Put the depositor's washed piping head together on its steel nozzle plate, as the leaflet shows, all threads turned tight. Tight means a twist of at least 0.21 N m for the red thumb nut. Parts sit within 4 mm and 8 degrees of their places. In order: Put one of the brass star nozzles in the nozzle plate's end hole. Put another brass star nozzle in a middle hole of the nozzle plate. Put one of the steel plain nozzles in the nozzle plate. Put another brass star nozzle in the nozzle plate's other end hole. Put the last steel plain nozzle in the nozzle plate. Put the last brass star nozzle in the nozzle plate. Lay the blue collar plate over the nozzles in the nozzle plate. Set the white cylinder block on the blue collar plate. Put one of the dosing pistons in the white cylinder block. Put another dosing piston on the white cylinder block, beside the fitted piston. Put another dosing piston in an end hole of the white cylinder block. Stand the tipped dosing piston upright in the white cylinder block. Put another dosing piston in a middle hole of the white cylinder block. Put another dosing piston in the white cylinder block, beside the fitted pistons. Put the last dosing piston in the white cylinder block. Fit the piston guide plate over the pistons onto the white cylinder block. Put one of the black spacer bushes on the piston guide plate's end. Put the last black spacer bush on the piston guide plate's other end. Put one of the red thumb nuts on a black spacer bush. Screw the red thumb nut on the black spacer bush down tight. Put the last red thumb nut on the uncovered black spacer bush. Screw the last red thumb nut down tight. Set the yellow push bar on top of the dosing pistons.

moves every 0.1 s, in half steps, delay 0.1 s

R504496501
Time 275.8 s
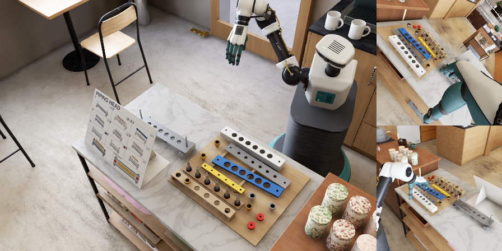C546 R542750596500600500461500408096t515488623i521606624m504606625r487607622l472604602e582748675

hold
Ri501500500r500489501l500498501
Ri502500500m501500500r500458494l502476507
Rm502500500r502436467l506446496
Rm502500500r503448447l507438468
Ri501500500r502475456l504461454
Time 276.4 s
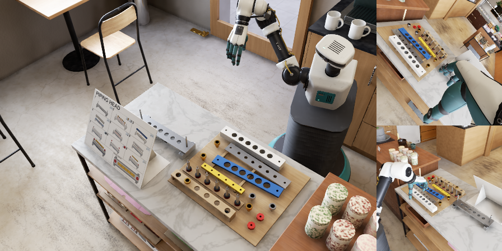C546 R542750596500600500461500408096t515488623i523605624m505606625r488564614l474578609e583748675

Rl502488462
Rl500500484
Rr500501495l501500495
R503492503
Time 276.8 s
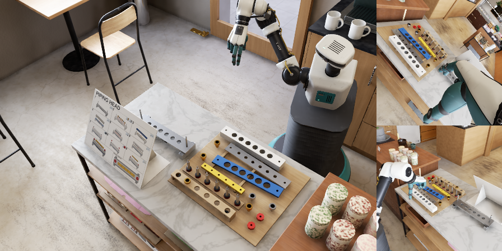C546 R542750596500600500461500408096t515488623i524605624m506606625r490539571l479539562e583748675

R504482504499500501500e495490506
R505468507l500501499e492476512
R506454508e491460516
R506448505e492448512
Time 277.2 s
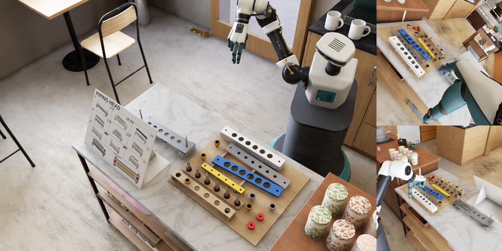C546 R542746597500600499461499408096t515488623i524605624m506606625r490540567l479539560e583745676

R504440501e498438509
R503440500499500502500e499438507
R503448500e495446509
R503454500e492452509
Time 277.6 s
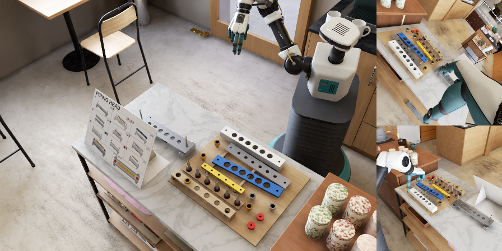C546 R542735598499600499461499408096t515488623i524605624m506606625r490540566l479539560e584732678

R501456498e492452509
R501458498500500500500e491454511
R503458500e491454508
R503456500e493452508
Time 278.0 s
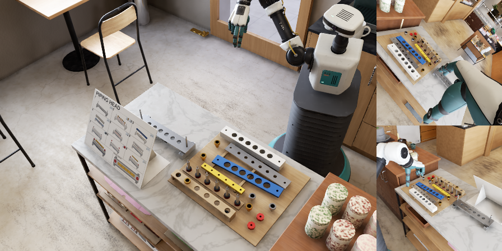C546 R542726598499600498461498408096t515488623i524605624m506606625r490540566l479539560e584721679

R503456497e495454506
R503458497e493454505
R503456497e495454503
R503458497500500500500e495454503
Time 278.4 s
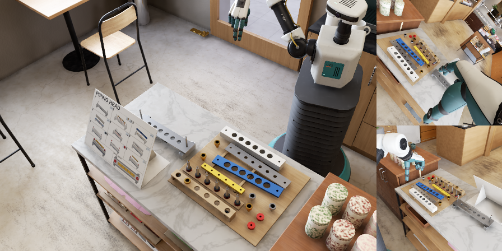C546 R542717598499600499461499408096t515488623i524605624m506606625r490540566l479539560e584710681

R501458496e495454503
R501458496e493454502
R501464496e490458505
R501474496501500498500e482470509
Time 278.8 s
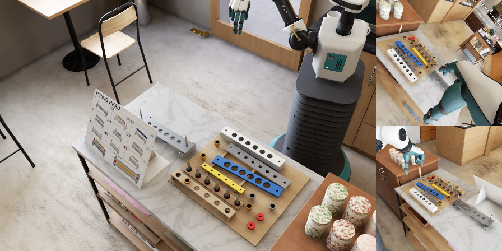C546 R542709597500600499461499408096t515488623i524605624m506606625r490540566l479539560e585699681

R500488494e483484504
hold
hold
hold
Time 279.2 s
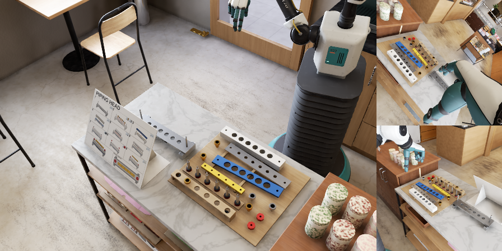C546 R542706597501600500461500408096t515488623i524605624m506606625r490540566l479539560e583694682

hold
hold
hold
R497494500499502502500
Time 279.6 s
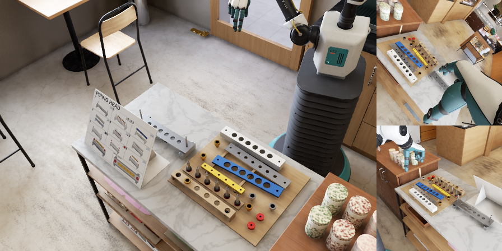C546 R542706596500600500461500408096t515488623i524605624m506606625r490540566l479539560e583694682

R489492504497502503500
R479488509496504505500
R470486511495504506500
R461484515494506508500
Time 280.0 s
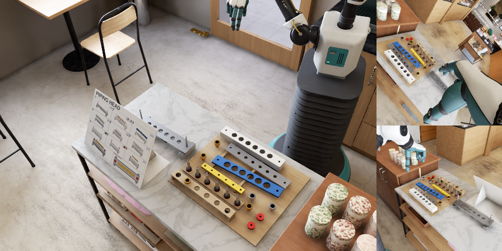C546 R539705597499600498460497408096t515488623i524605624m506606625r490540566l479539560e582696682

R453484518494510508500
R444484523491512508500
R435484527489514509500
R429486529488516511500
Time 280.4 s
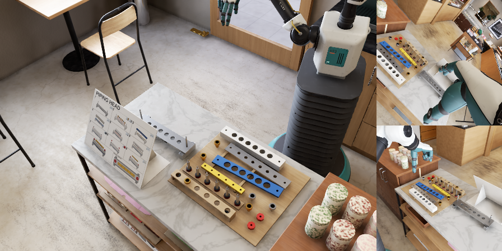C546 R529703601493599492455490411096t515488623i524605624m506606625r490540566l479539560e576702684

R423488532488518511500
R416492534488520508500
R411498537488522508500
R407504539486526507500
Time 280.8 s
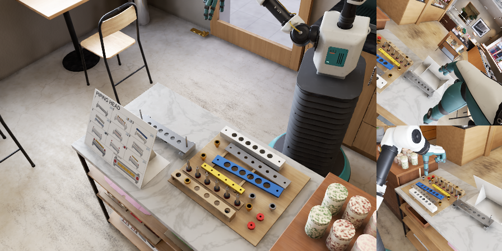C546 R512701608486598485445479419096t515488623i524605624m506606625r490540566l479539560e567712683

R405512538486528504500
R405520538487530502500
R406528533489530501500
R409538530490532497500
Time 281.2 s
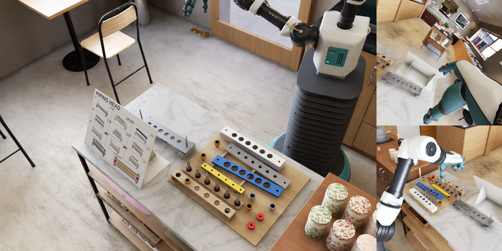C546 R491704616480595478431470434096t515488623i524605624m506606625r490540566l479539560e556726679

R411546524491534495500
R418554517492534494500
R427560509495532490500
R435564500496532489500
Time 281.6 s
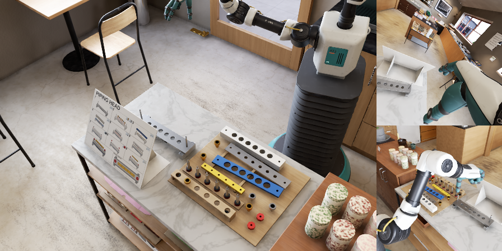C546 R472714622478594475417469454096t515488623i524605624m506606625r490540566l479539560e546739669

R444568492498532487500e468556420
R453568484500530487500e470552412
R462568473503528487500e477544412
R472566468504528485500
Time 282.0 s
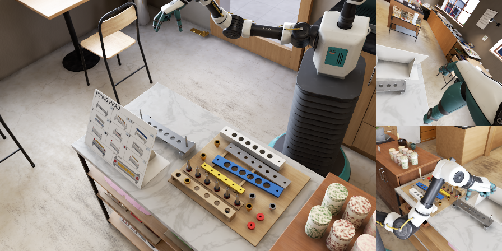C546 R459728621482596477406476474096t515488623i524605624m506606625r490540566l479539560e540750654

R483562462504526485500
R492554459507522485500
R501548456509520487500
R506542453510518488500
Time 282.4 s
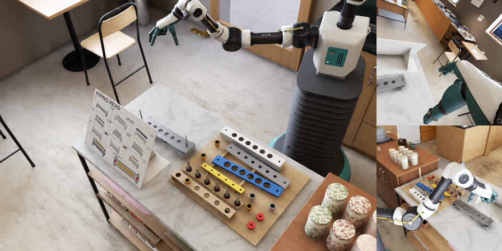C546 R454742614489598483401487492096t515488623i524605624m506606625r490540566l479539560e537756637

R512534452511518491500
R515526452509516492500
R516518456509514492500
R518514460509512492500
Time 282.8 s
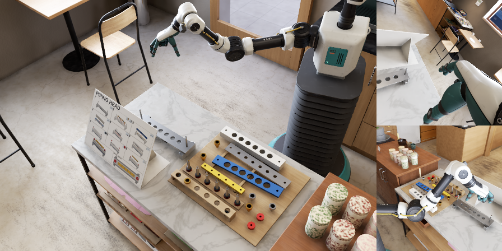C546 R456750604495599490400495504096t515488623i524605624m506606625r490540566l479539560e538759622

R521508463510510495500
R520506467508508496500
R518502473507506498500
R515500479505504497500
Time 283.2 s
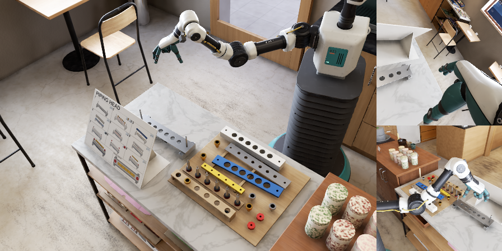C546 R459753596499600497401499511096t515488623i524605624m506606625r490540566l479539560e541759611

R513498485504504498500
R509498492
hold
R504496501
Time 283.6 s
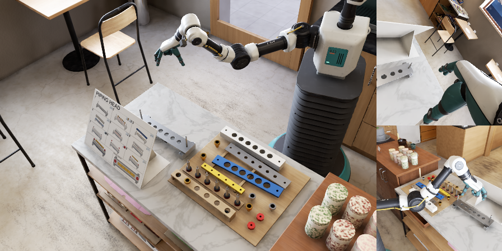C546 R461753592500600500401500514096t515488623i524605624m506606625r490540566l479539560e542758607

hold
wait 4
R506494502
R507492504
hold
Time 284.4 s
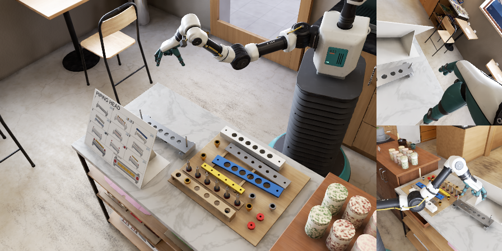C546 R461753592500600500401500514096t515488623i524605624m506606625r490540566l479539560e542758607

hold
hold
R504496501 E499503
E496521
E490551
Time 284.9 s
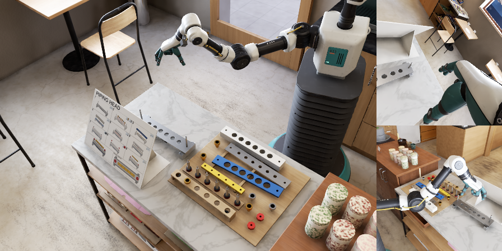C546 R462753592500600500401500514096t515488623i524605624m506606625r490540566l479539560e542758607

E484584
E480607
E479611
E482595
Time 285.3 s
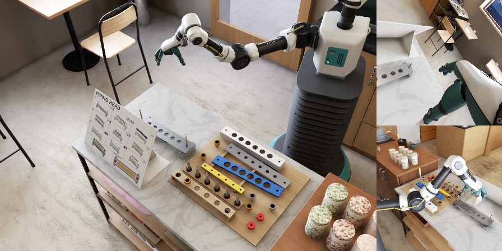C546 R462753592500600500401500514096t515488623i524605624m506606625r490540566l479539560e542758607

E488562
hold
hold
hold
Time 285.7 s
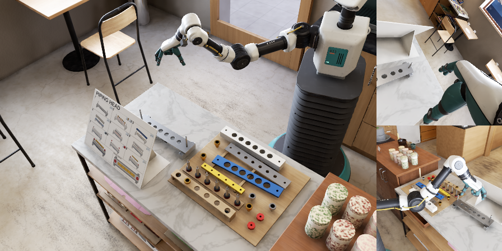C546 R462753592500600500401500514096t515488623i524605624m506606625r490540566l479539560e542758607

hold
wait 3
B505495500
B513487500
B523477500
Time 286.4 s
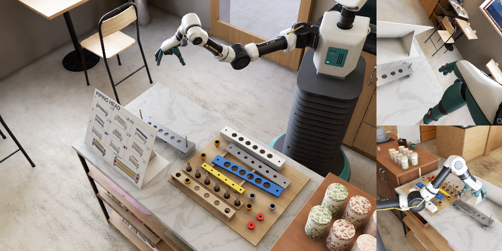C546 R462752592500600500401500514096t515488623i524605624m506606625r490540566l479539560e541758606

B531468500
B538461500
B542457500
B544455500
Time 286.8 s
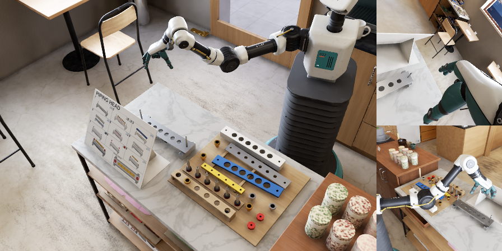C546 R444753586500600500401500514096t515488623i524605624m506606625r490540566l479539560e525758600

B543456500
B538461500
B533467500
B525475500
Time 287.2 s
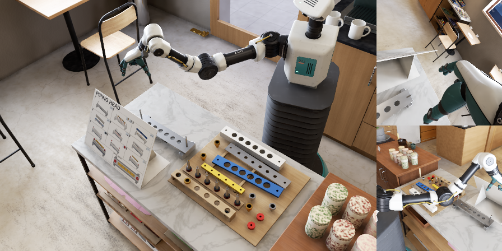C546 R420753576500600500401500514096t515488623i524605624m506606625r490540566l479539560e501758590

B515484499
hold
hold
hold
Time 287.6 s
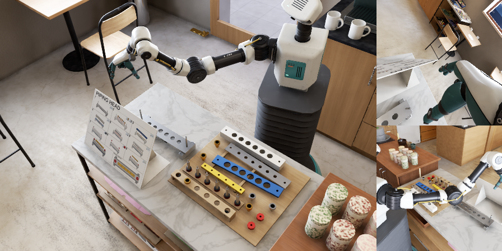C546 R410753572500600500401500514096t515488623i524605624m506606625r490540566l479539560e491759587

hold
hold
hold
hold
